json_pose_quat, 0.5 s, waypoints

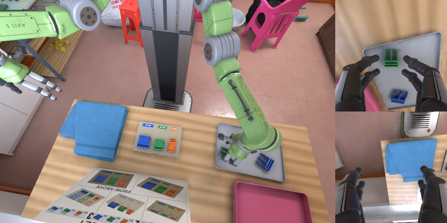R 400 -394 258, 0 0 -100, 0 100 0, 126, tips 18 -74 147, 18 74 147, -18 74 147, -18 -74 147. L 434 391 56, -1 -1 -100, -97 25 0, 52, tips 18 34 147, 18 -34 147, -18 -34 146, -18 34 147. Base. Camera 603 161 733, -41 -10 -91, -21 98 -2
{"right": {"position": [0.400, -0.394, 0.258], "rotation": [0.001, 0.000, -1.000, 0.000], "gripper": 0.126, "thumb": [0.018, -0.074, 0.147], "index": [0.018, 0.074, 0.147], "middle": [-0.018, 0.074, 0.147], "ring": [-0.018, -0.074, 0.147]}, "left": {"position": [0.434, 0.391, 0.056], "rotation": [0.004, 0.613, -0.790, 0.000], "gripper": 0.052, "thumb": [0.018, 0.034, 0.147], "index": [0.018, -0.034, 0.147], "middle": [-0.018, -0.034, 0.146], "ring": [-0.018, 0.034, 0.147]}, "base": [0.000, 0.000, 0.000]}

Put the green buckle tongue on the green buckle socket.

{"right": {"position": [0.400, -0.395, 0.258]}, "left": {"position": [0.434, 0.393, 0.019], "rotation": [0.000, 0.625, -0.781, -0.003], "gripper": 0.053}}
